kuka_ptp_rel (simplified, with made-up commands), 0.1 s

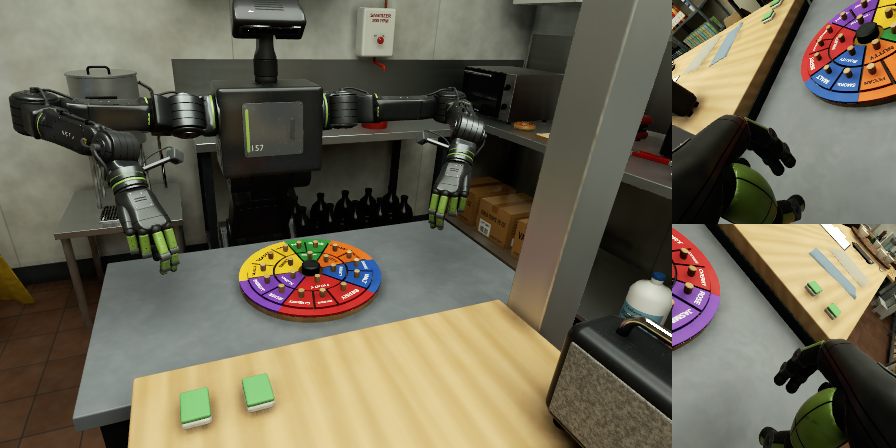R joints 120 77 -122 118 78 -48 26, 463 -302 104, 4 2 -100, 94 35 5, 44, tips 15 17 124, 24 76 126, 6 76 125, -10 40 66, -21 39 59. L joints 103 78 -103 107 106 -51 -22, 461 307 105, 4 -4 -100, -70 71 -5, 28, tips 15 -26 124, 23 -68 125, 6 -68 125, -10 -40 66, -21 -39 59. Torso joints 387. Base. Camera 1225 -246 522, -84 32 -43, 34 94 3

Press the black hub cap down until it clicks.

R: PTP_REL {A1 -0.01, A2 0.23, A3 0.08, A4 -0.35, A5 0.73, A6 0.14, A7 -1.02}
L: GRIP(28.0)
